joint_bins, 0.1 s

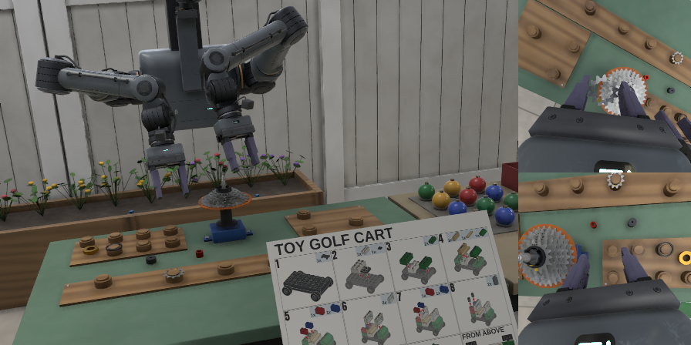R joints 108 31 -107 104 -67 -13 -27, 580 -121 139, 47 7 -88, 15 -99 0, 59. L joints 123 11 -118 96 -71 2 9, 578 77 194, 46 15 -88, 30 -95 0, 53. Torso joints 340. Base. Camera 1991 -170 581, -94 19 -28, 21 97 -6

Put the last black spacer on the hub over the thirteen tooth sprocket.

125 138 124 128 133 125 122 160 126 120 129 120 129 130 127 118 128 128 128 128
